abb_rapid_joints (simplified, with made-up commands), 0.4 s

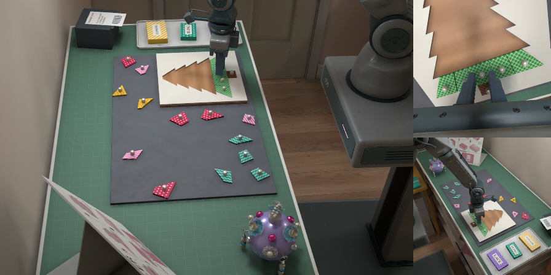R joints 16 29 -4 123 3 28 -9, 453 -137 43, -1 0 -100, -22 -98 1, 20. Torso joints 546. Camera 600 1119 924, -7 -74 -67, -100 7 3
MoveAbsJ [15.8,29.4,-3.8,122.6,3.2,28.5,-9.3], v10, fine, tool0;
g_MoveTo 20.4;
Set_torso [546.4];

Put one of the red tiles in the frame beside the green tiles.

MoveAbsJ [12.1,26.3,-3.6,122.8,2.5,31.3,-6.7], v100, fine, tool0;
g_MoveTo 25.4;
